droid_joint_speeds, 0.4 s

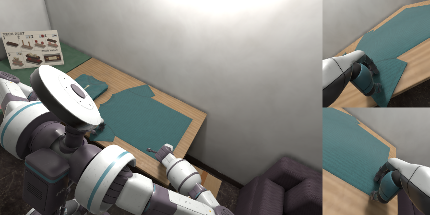R joints 64 69 -75 131 21 -64 74, 532 -255 802, -1 0 -100, 100 2 -1, 36, tips 22 30 153, 30 86 155, 6 86 154. L joints 79 72 -100 142 9 -70 91, 446 235 809, 1 0 -100, -100 -2 -1, 36, tips 21 -30 153, 30 -86 154, 6 -86 154. Torso joints 478. Base. Camera -182 -416 2027, 65 24 -72, 48 -86 15

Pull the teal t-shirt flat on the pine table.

[-0.01, -0.01, 0.00, -0.01, -0.01, 0.00, 0.00, 0.69, 0.000, 0.000, 0.000, 0.000, 0.000, 0.000, 0.000, 0.000, 0.000, -0.02, -0.01, 0.00, -0.02, -0.03, 0.01, 0.01, 0.70, 0.000, 0.000, 0.000, 0.000, 0.000, 0.000, 0.000, 0.000, 0.000, 0.000, 0.000, 0.000, 0.000]
